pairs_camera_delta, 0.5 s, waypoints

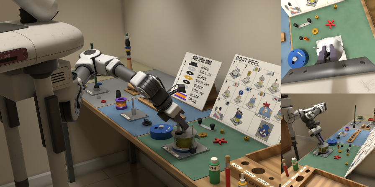R 162 119 1657, 59 64 49, 44 25 -86, 12. Camera 744, -8 -95 -31

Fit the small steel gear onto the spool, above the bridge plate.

position x=+0 y=+1 z=+0 rotation rx=+0.0 ry=-0.2 rz=-0.1 grip=+15
